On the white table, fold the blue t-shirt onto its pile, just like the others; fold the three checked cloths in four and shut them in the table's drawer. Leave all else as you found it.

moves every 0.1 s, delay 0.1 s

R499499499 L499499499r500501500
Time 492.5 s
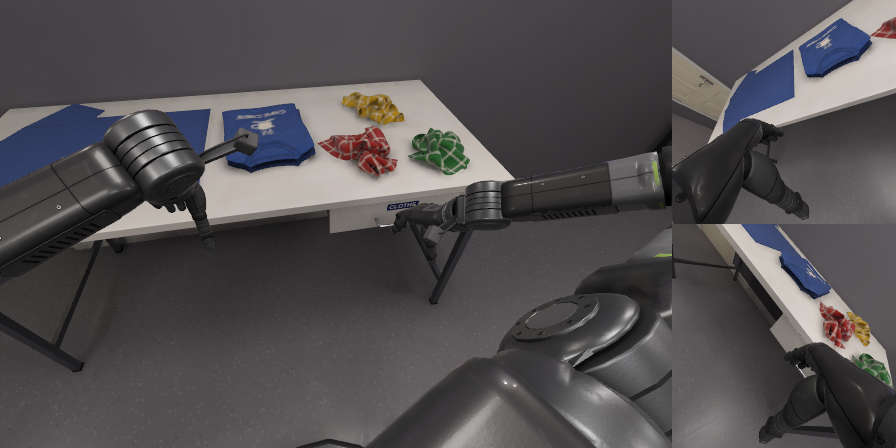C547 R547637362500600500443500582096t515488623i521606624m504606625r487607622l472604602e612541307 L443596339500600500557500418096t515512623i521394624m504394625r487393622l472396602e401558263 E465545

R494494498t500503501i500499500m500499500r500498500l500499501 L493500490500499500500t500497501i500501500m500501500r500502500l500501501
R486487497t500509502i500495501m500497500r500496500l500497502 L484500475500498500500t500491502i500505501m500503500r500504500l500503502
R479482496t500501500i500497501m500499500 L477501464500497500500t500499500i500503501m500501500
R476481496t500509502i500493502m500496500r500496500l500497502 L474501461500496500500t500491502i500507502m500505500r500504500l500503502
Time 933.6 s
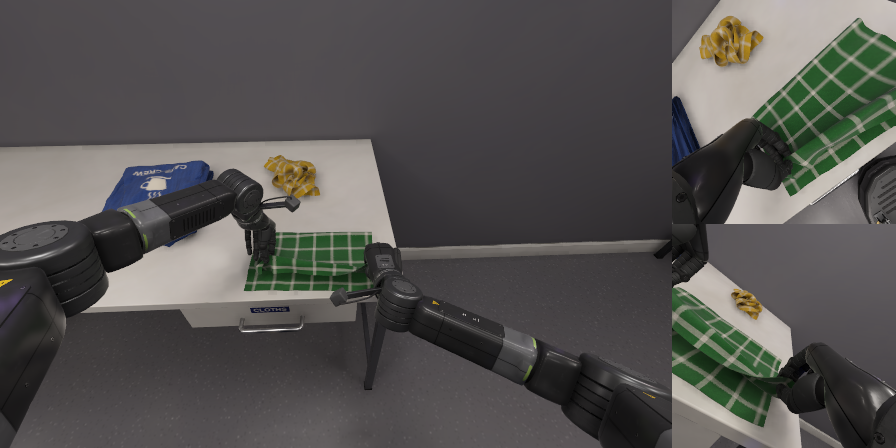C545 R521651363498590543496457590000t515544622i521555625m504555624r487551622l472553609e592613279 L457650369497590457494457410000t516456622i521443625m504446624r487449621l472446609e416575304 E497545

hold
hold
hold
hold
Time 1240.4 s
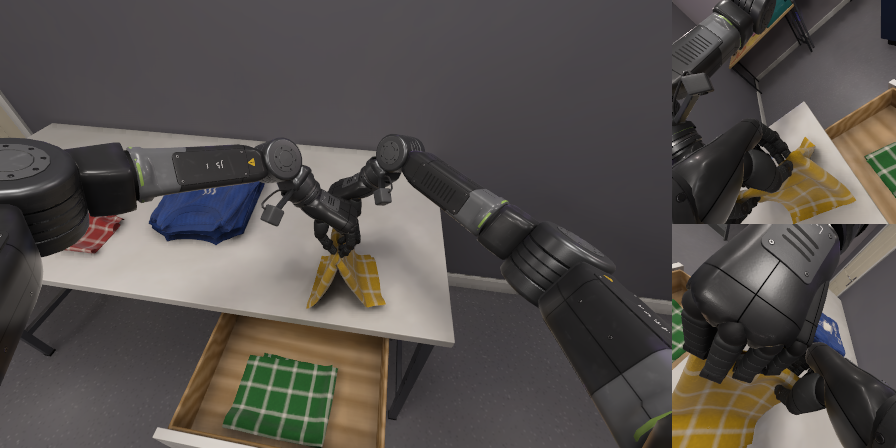C545 R505627377500600500403500523002t516542623i521559625m504558625r488553621l472555609e572582310 L500620351500600501401500512000t516458621i521442624m504443624r488446621l472444609e421551308 E497545

R500480497 L500480498
R499480497 L500480498
R499481497 L499481497
R500480498 L499481497
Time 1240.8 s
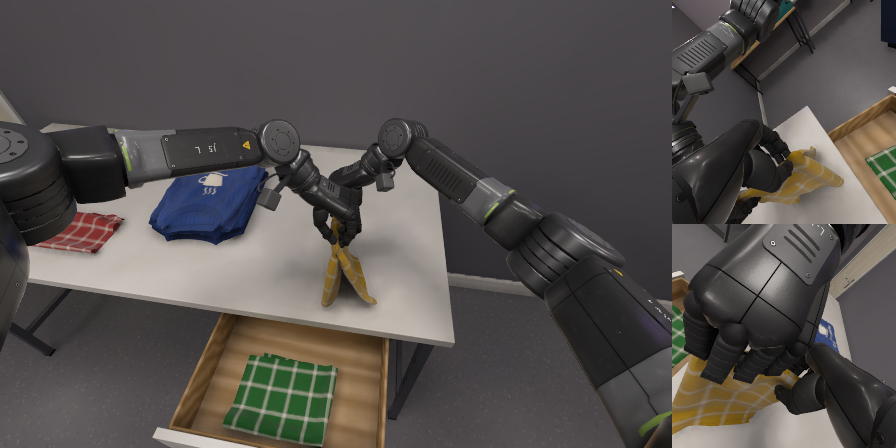C545 R504619376500600500403500523002t516542623i521559625m504558625r488553621l472555609e574579311 L500612351500600501401500512000t516458621i521442624m504443624r488446621l472444609e420546308 E497545

R500481497e502489503 L499481497
R500480497 L500481497
R500481497 L500480497
R499482497 L500482497
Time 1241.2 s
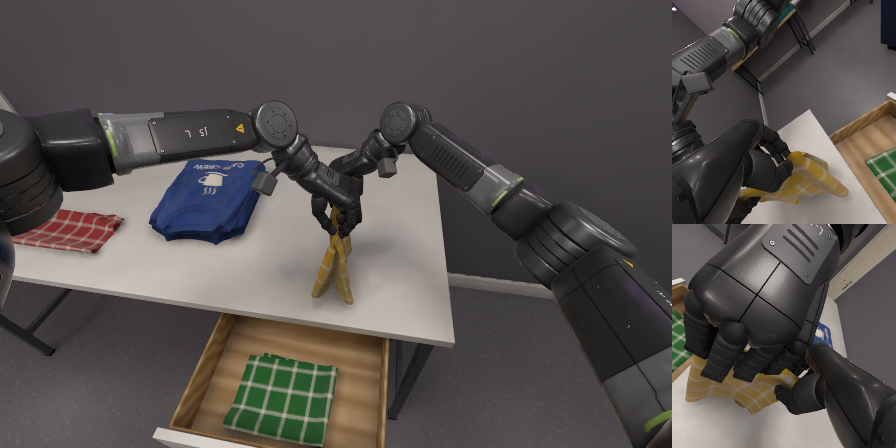C545 R505611376500600500403500523002t516542623i521559625m504558625r488553621l472555609e575575312 L500605350500600501401500512000t516458621i521442624m504443624r488446621l472444609e419542307 E497545

R499488498 L499488498
hold
hold
L500499499
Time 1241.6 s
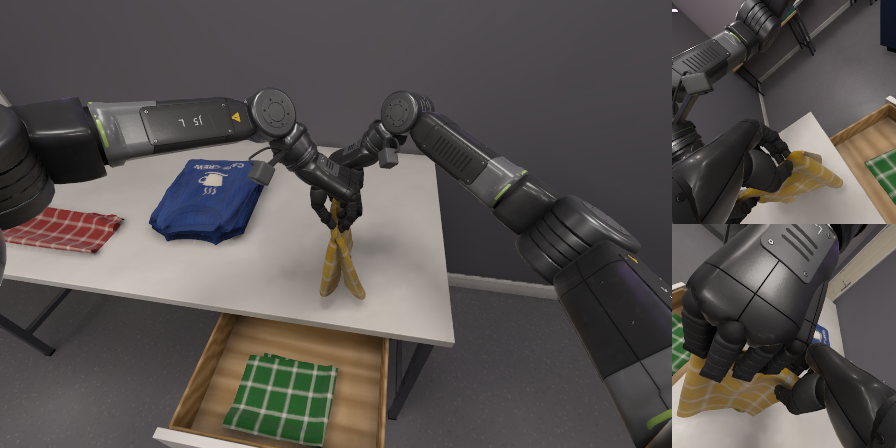C545 R504608375500600500403500523002t516542623i521559625m504558625r488553621l472555609e575573313 L500601350500600500401500512000t516458621i521442624m504443624r488446621l472444609e418540306 E497545

R500499498
hold
hold
hold
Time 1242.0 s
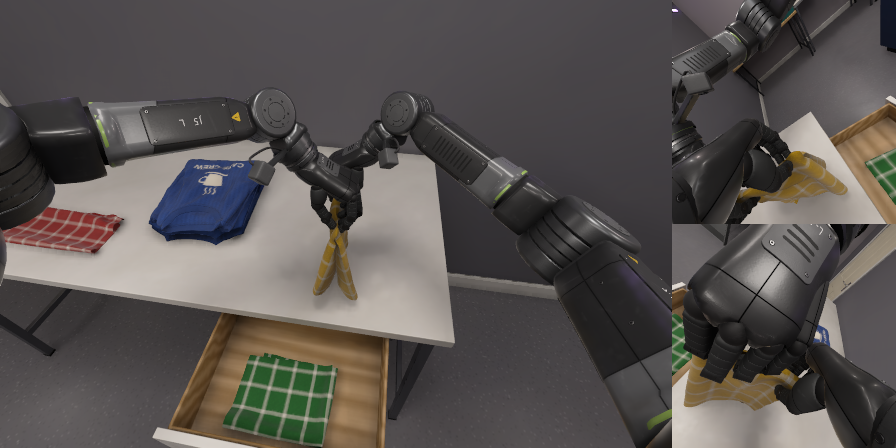C545 R504608375500600500403500523002t516542623i521559625m504558625r488553621l472555609e575573313 L500601350500600500401500512000t516458621i521442624m504443624r488446621l472444609e419540306 E497545

hold
hold
hold
hold
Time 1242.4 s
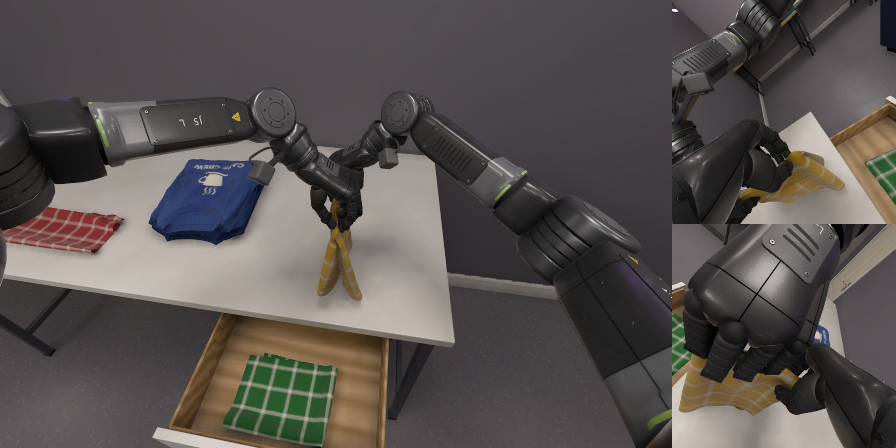C545 R504608375500600500403500523002t516542623i521559625m504558625r488553621l472555609e575573313 L500601350500600500401500512000t516458621i521442624m504443624r488446621l472444609e419540306 E497545

L500499498 B498503500
B491512500
B482525500
B473537499
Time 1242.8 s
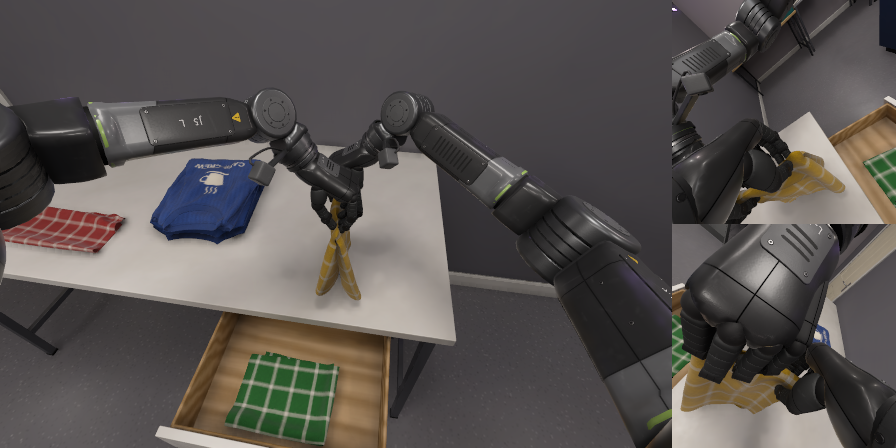C545 R504608374500600499403500523002t516542623i521559625m504558625r488553621l472555609e574573312 L500602349499600500401499512000t516458621i521442624m504443624r488446621l472444609e418539305 E497545

B468545499
B466548499
B467547500
B471540499
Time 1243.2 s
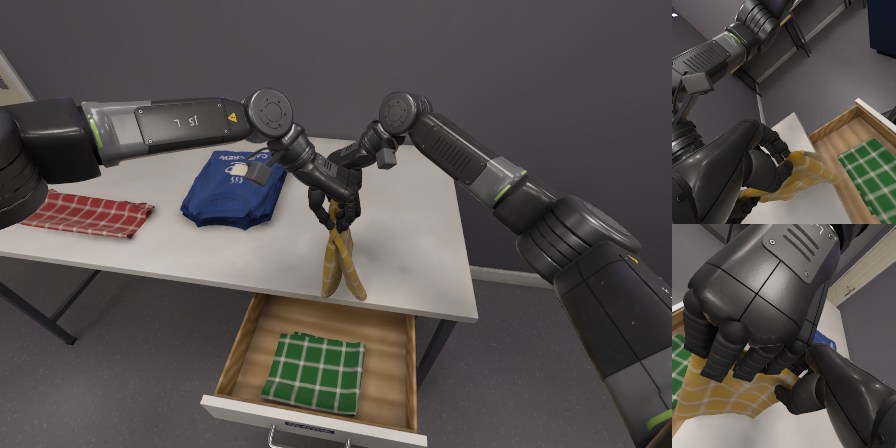C545 R504607375501600500403501522002t516542623i521559625m504558625r488553621l472555609e578573315 L500601349500600501401500512000t516458621i521442624m504443624r488446621l472444609e421539308 E497545

B478529499
B488516500
hold
hold
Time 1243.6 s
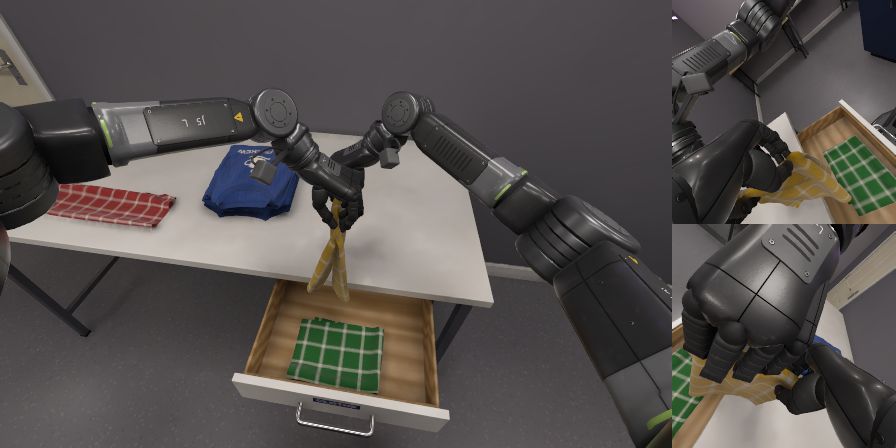C545 R506608376501600500403501523002t516542623i521559625m504558625r488553621l472555609e577573314 L501601351500600501401500512000t516458621i521442624m504443624r488446621l472444609e421540309 E497545

hold
hold
hold
hold
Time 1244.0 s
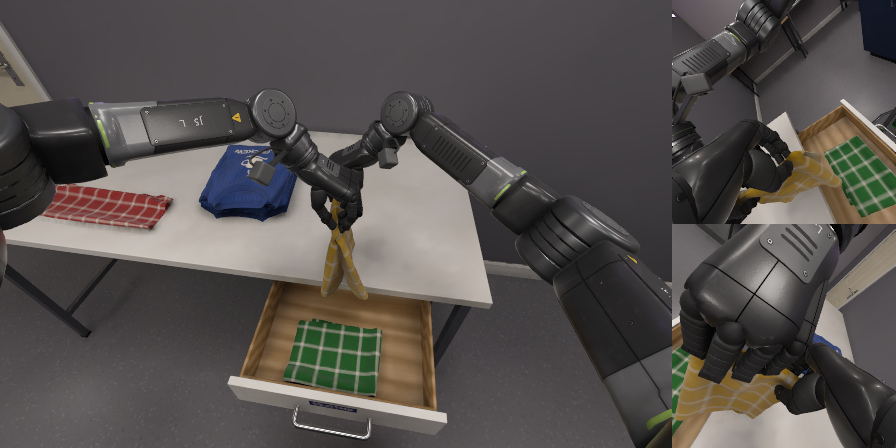C545 R504608375500600500403500523002t516542623i521559625m504558625r488553621l472555609e574573312 L500601349500600500401500512000t516458621i521442624m504443624r488446621l472444609e418540306 E497545

R499498498
hold
hold
hold
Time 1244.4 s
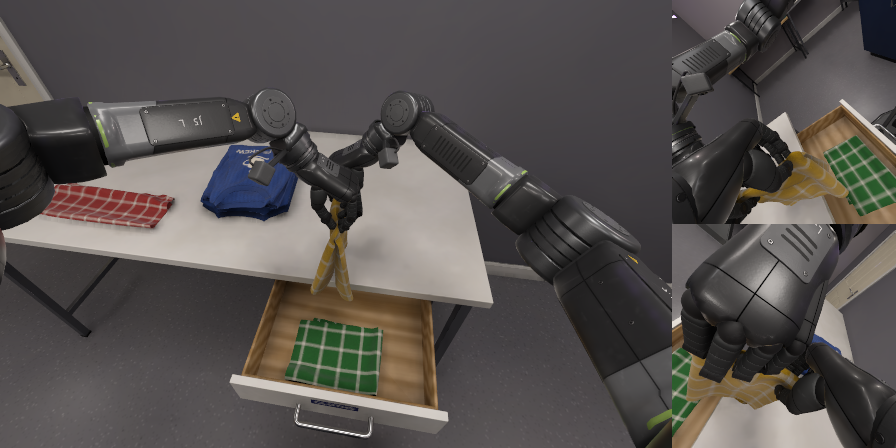C545 R504608375500600500403500523002t516542623i521559625m504558625r488553621l472555609e575573313 L500601350500600500401500512000t516458621i521442624m504443624r488446621l472444609e419539306 E497545

hold
R491499490 L491499490
R483500482 L483500482
R478502477 L478501477
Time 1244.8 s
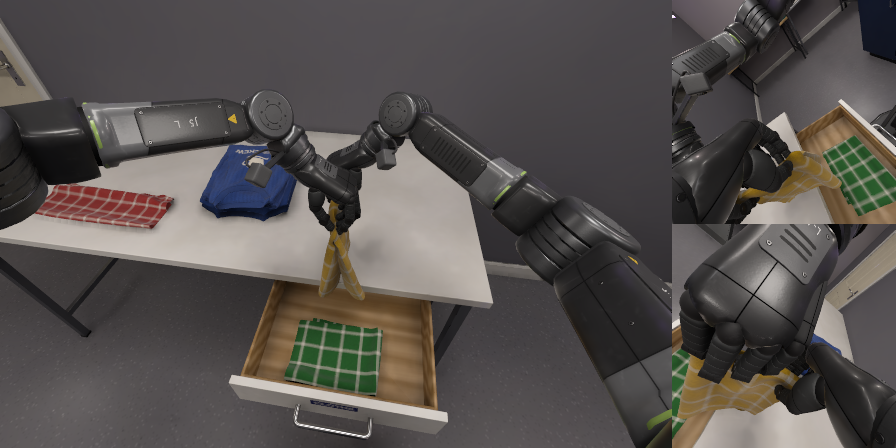C545 R502608373500600500403500523002t516542623i521559625m504558625r488553621l472555609e575573312 L498601347500600500401500512000t516458621i521442624m504443624r488446621l472444609e417539306 E497545

R478501477 L478501477
R479501478 L479501479
R480501479 L480501479
R480502479 L480501479
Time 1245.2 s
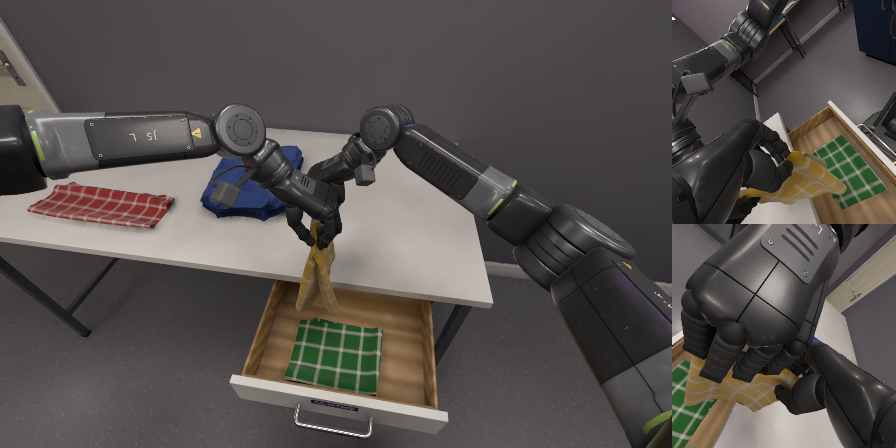C545 R494609365500600500403500523002t516542623i521559625m504558625r488553621l472555609e575576312 L490602339500600501401500512000t516458621i521442624m504443624r488446621l472444609e407538301 E497545

R480501479 L480501478
R480501479 L480502478
R480502479 L481503479
R482505481 L483505482
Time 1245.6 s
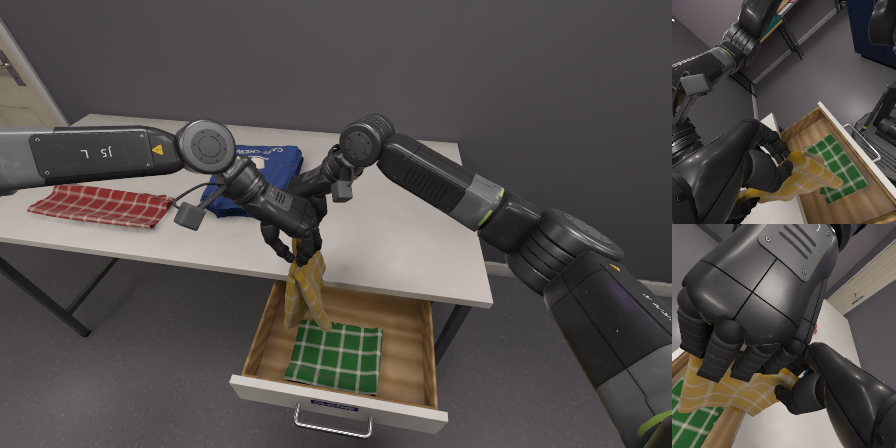C545 R486610357500600500403500523002t516542623i521559625m504558625r488553621l472555609e573578312 L481603331500600501401500512000t516458621i521442624m504443624r488446621l472444609e397537295 E497545

R484509484 L484509485
R487513489 L486513489
R488516491 L489516491
R490518492e495507498 L490518492
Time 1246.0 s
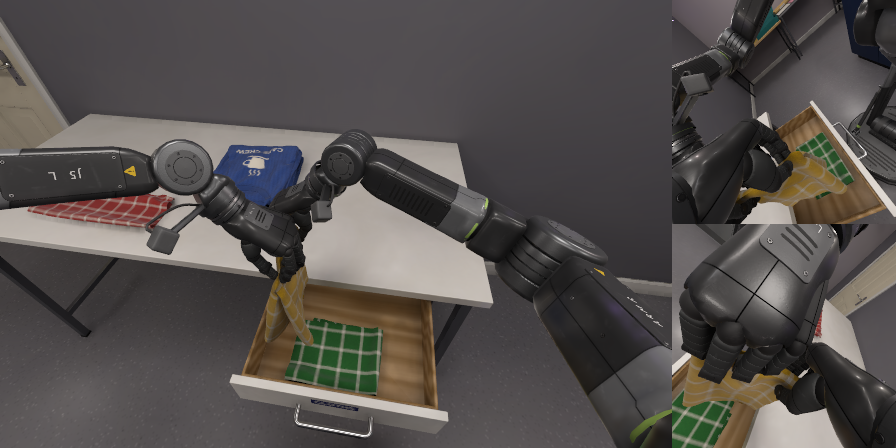C545 R479614351500600500403500523002t516542623i521559625m504558625r488553621l472555609e570581312 L475608326500600501401500512000t516458621i521442624m504443624r488446621l472444609e391539290 E497545

R491519492 L490519492
R491517494 L491519493
R492519493500500501500 L492519494
R494519495 L494519495499500500500
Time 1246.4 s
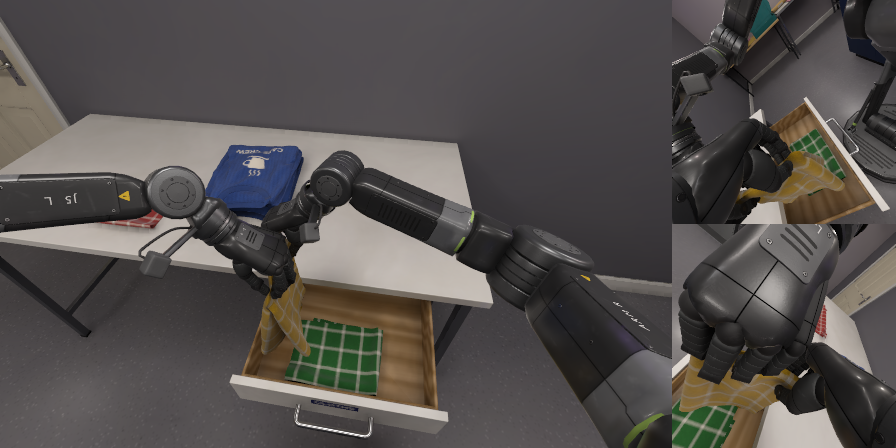C545 R475622349500600500403500523002t516542623i521559625m504558625r488553621l472555609e568584311 L471616323500600500401500512000t516458621i521442624m504443624r488446621l472444609e387542288 E497545

R497519496 L496519496
R499519498 L499520497
R501520499 L501519499
R501520499 L501519499
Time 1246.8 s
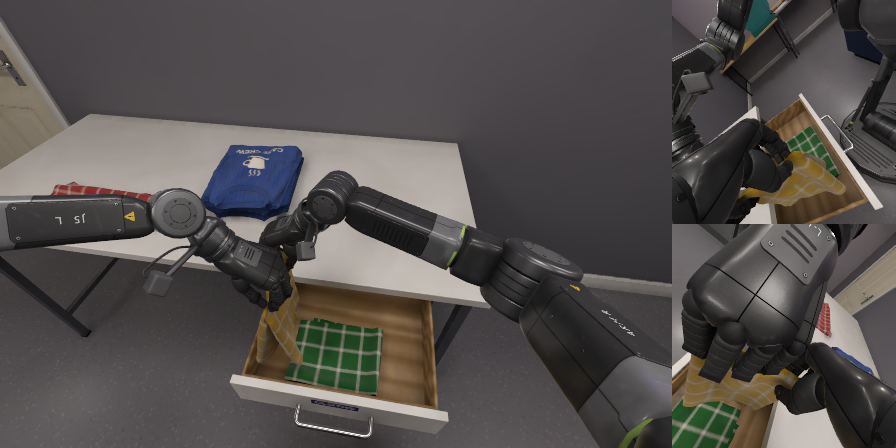C545 R473631348500600500403500523002t516542623i521559625m504558625r488553621l472555609e566588309 L469624322500600499401500512000t516458621i521442624m504443624r488446621l472444609e387547288 E497545

R501520498 L501520499
R500519499 L501520499501500500500
R500518499 L501519499
R501512499 L501511499
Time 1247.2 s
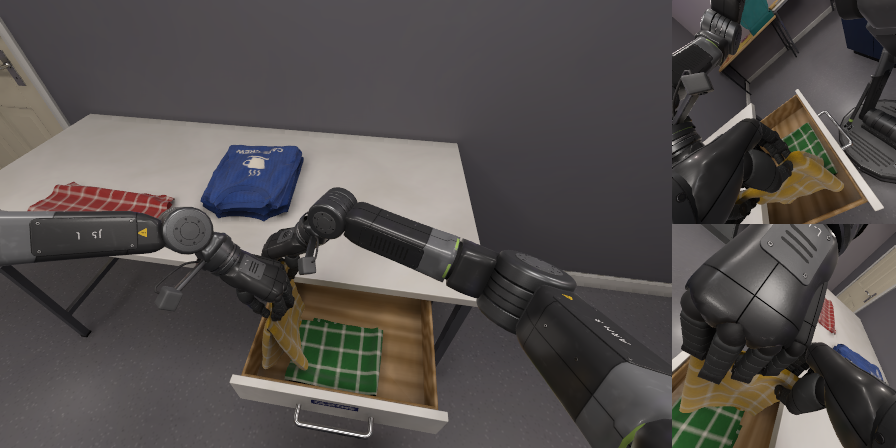C545 R473640348500600500403500523002t516542623i521559625m504558625r488553621l472555609e565592307 L469633322500600500401500512000t516458621i521442624m504443624r488446621l472444609e388551289 E497545

L501504499
hold
hold
hold
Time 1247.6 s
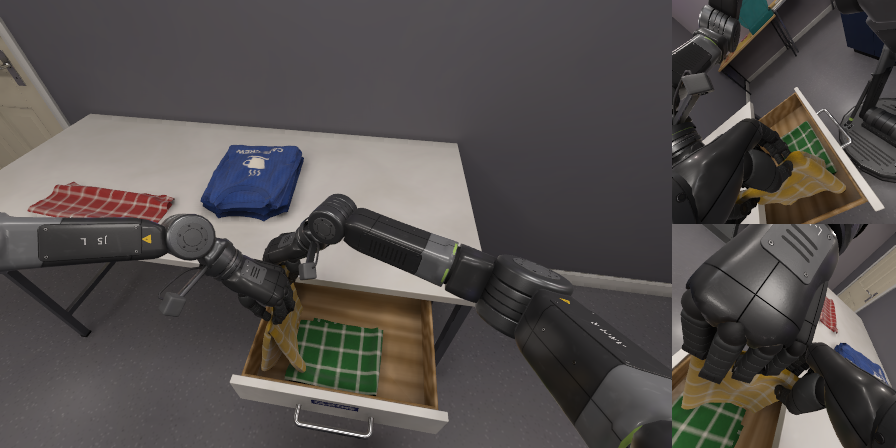C545 R473642348500600500403500523002t516542623i521559625m504558625r488553621l472555609e565594307 L469635322500600500401500512000t516458621i521442624m504443624r488446621l472444609e388553289 E497545

hold
hold
L502498499
hold
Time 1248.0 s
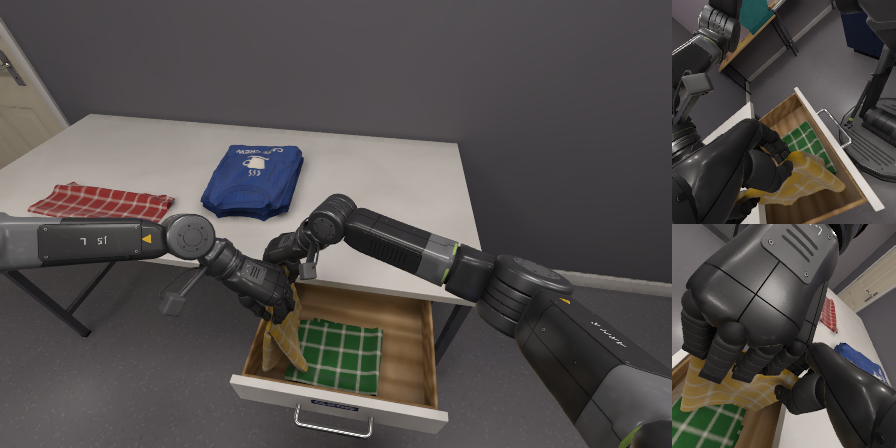C545 R473642348500600500403500523002t516542623i521559625m504558625r488553621l472555609e565594307 L469635322500600500401500512000t516458621i521442624m504443624r488446621l472444609e388553289 E497545

hold
hold
hold
hold
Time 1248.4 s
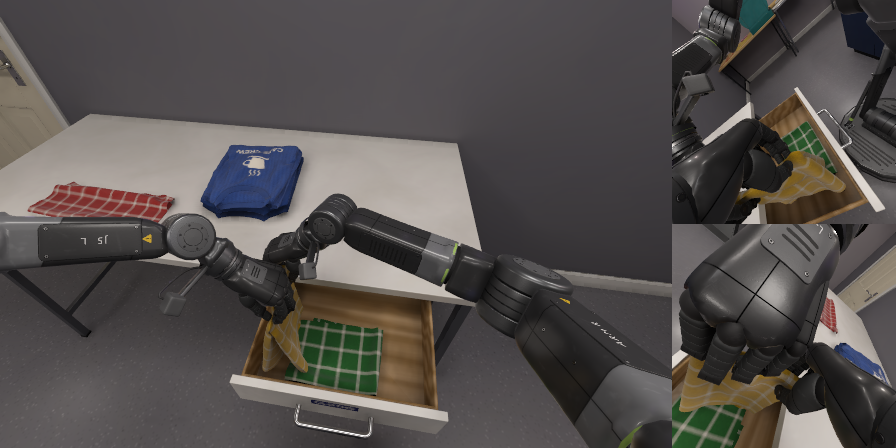C545 R473642348500600500403500523002t516542623i521559625m504558625r488553621l472555609e565594307 L469635322500600500401500512000t516458621i521442624m504443624r488446621l472444609e388553290 E497545

hold
hold
hold
hold
hold
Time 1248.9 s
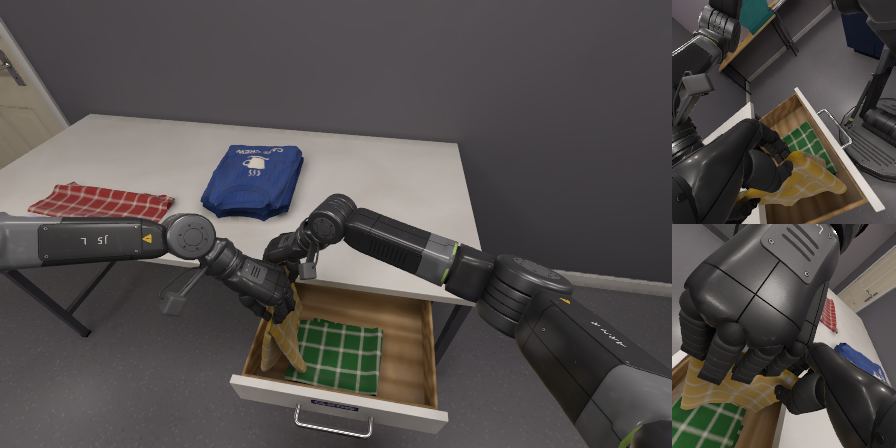C545 R473642348500600500403500523002t516542623i521559625m504558625r488553621l472555609e565594307 L469635322500600500401500512000t516458621i521442624m504443624r488446621l472444609e388553290 E497545

hold
hold
hold
hold
hold
